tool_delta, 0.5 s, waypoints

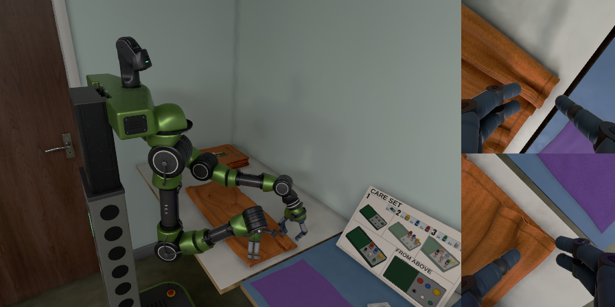R 115 854 909, 1 100 5, -18 5 -98, 41, tips 0 -30 145, 12 28 146, -12 29 147. L 281 851 1011, -4 100 5, 84 6 -55, 40, tips 0 29 145, 12 -28 146, -12 -28 147. Base. Camera 919, 1 42 91, 100 -3 0

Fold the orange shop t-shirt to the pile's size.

R498501541500500500499t500500500i500500500m500500500 L498504543499500500501t500500500i500499500m500500500 B500500500
